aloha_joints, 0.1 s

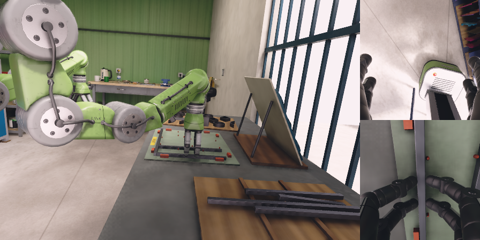R joints 9 5 64 48 112 157 68, 551 -270 27, 0 0 -100, 82 57 0, 10, tips 18 -10 144, 18 15 145, -18 15 145, -18 -11 145. L joints 23 4 88 21 61 -148 141, 520 382 79, 0 0 -100, 23 -97 0, 126, tips 18 74 147, 18 -74 147, -18 -74 147, -18 74 147. Torso joints 646. Base. Camera -124 -670 314, 81 55 -21, 57 -82 7
[0.399, 0.071, 1.530, 0.373, 1.056, -2.589, 2.460, 1.00, 0.018, 0.074, 0.147, 0.018, -0.074, 0.147, -0.018, -0.074, 0.147, -0.018, 0.074, 0.147, 0.156, 0.088, 1.111, 0.831, 1.956, 2.745, 1.186, 0.08, 0.018, -0.010, 0.144, 0.018, 0.015, 0.145, -0.018, 0.015, 0.145, -0.018, -0.011, 0.145, 0.646, 0.000, 0.000, 0.000]

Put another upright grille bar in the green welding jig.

[0.399, 0.070, 1.530, 0.374, 1.056, -2.589, 2.460, 1.00, 0.018, 0.074, 0.147, 0.018, -0.074, 0.147, -0.018, -0.074, 0.147, -0.018, 0.074, 0.147, 0.162, 0.100, 1.248, 0.705, 1.882, 2.825, 1.108, 0.07, 0.018, -0.011, 0.145, 0.018, 0.014, 0.145, -0.018, 0.014, 0.145, -0.018, -0.012, 0.145, 0.646, 0.000, 0.000, 0.000]
